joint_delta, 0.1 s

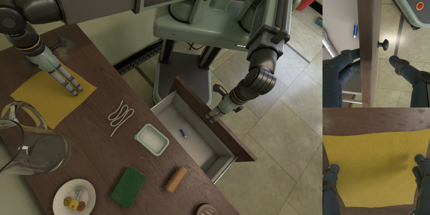R joints 46 99 181 0 -99 -105, 462 -597 257, 0 1 -100, 52 86 1, 126, tips 0 -75 146, 12 74 147, -12 74 147. L joints -20 92 41 2 -87 -25, 499 -6 186, 6 -6 -100, -70 70 -9, 43, tips 0 32 145, 12 -28 146, -12 -28 146. Torso joints 477. Camera 726 -295 759, -37 10 -92, -7 99 14

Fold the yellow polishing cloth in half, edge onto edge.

R500494499500506500500 L501500498499497499485t500500500i500508498m500508498
